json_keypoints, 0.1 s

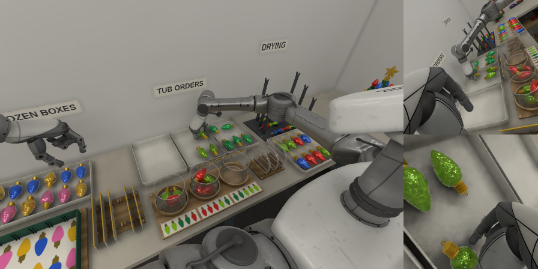R 774 -63 25, 27 -38 -88, -16 89 -44, 32, tips 13 18 134, 16 84 135, 7 47 80, -11 44 71. L 521 480 314, 6 -16 -99, -36 92 -17, 28, tips 14 -21 134, 17 -81 136, 7 -47 80, -11 -44 71. Base. Camera 31 328 685, 69 -37 -62, -46 -89 2
{"right": {"points": [741.3, -17.2, 130.9, 778.2, -86.2, 36.3, 769.7, -40.3, 13.7], "thumb": [13.2, 17.5, 133.9], "index": [16.5, 84.1, 135.1], "middle": [6.7, 47.0, 80.2], "ring": [-10.7, 43.9, 71.2]}, "left": {"points": [513.4, 499.0, 432.0, 512.4, 501.5, 309.8, 529.6, 458.0, 317.9], "thumb": [13.6, -20.6, 134.2], "index": [16.6, -81.4, 135.7], "middle": [6.9, -47.3, 79.8], "ring": [-10.7, -43.7, 70.9]}, "base": [0.0, 0.0, 0.000]}

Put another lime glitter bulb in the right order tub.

{"right": {"points": [741.4, -17.2, 130.8, 778.0, -84.3, 35.3, 770.1, -42.2, 14.6], "thumb": [14.2, 22.0, 133.9], "index": [16.5, 80.0, 135.1], "middle": [6.7, 47.0, 80.3], "ring": [-10.7, 43.7, 70.5]}, "left": {"points": [513.7, 499.0, 432.0, 512.6, 501.5, 309.7, 529.9, 458.0, 317.8], "thumb": [13.1, -21.1, 134.2], "middle": [6.9, -47.3, 79.2], "ring": [-10.6, -43.7, 70.8]}, "base": [-0.2, 0.1, 0.000]}
